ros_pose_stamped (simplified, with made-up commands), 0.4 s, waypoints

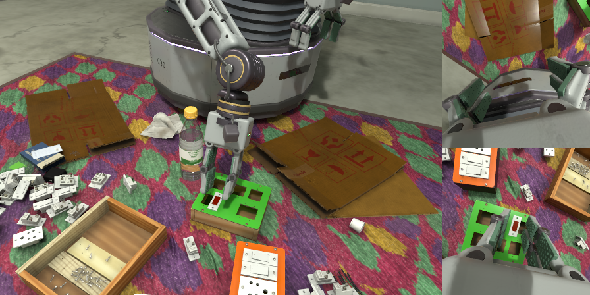R 463 -422 95, 22 -35 -91, -85 -53 0, 34. L 349 -34 286, 0 0 -100, 0 -100 0, 112. Camera 799 -706 533, -60 51 -61, 62 79 5
right_pose: {position: {x: 0.4634, y: -0.4219, z: 0.0952}, orientation: {x: 0.854, y: -0.477, z: 0.184, w: 0.101}}
right_gripper: {position: 0.0335}
left_pose: {position: {x: 0.3491, y: -0.0341, z: 0.2860}, orientation: {x: 1.000, y: 0.001, z: 0.001, w: 0.001}}
left_gripper: {position: 0.1120}

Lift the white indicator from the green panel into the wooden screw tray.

right_pose: {position: {x: 0.4610, y: -0.4230, z: 0.0681}, orientation: {x: 0.854, y: -0.477, z: 0.184, w: 0.101}}
left_pose: {position: {x: 0.3490, y: -0.0337, z: 0.2860}, orientation: {x: 1.000, y: 0.001, z: 0.001, w: 0.001}}
